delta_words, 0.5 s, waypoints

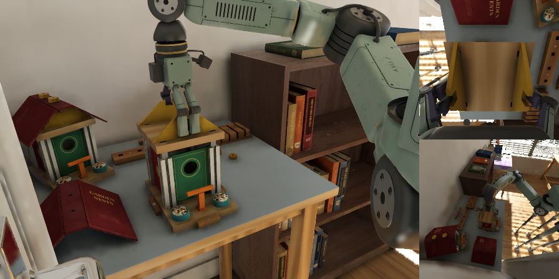R -79 250 643, 0 100 0, -45 0 89, 114. Base. Camera 432, -2 41 91, 100 4 0

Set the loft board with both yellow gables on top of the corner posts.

R down 6 close 3 B500500500
